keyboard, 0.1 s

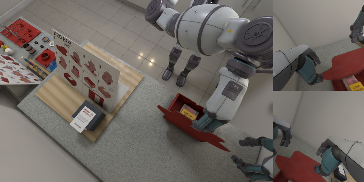R 215 449 86, -10 98 -14, -57 -17 -80, 40, tips 21 28 153, 30 88 155, 6 88 154. L 355 520 -20, -23 95 19, 52 -5 85, 40, tips 21 -28 153, 30 -88 155, 6 -88 154. Base. Camera 1620, -2 93 37, 100 2 0

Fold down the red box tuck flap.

R> a1 f5 s1 x1
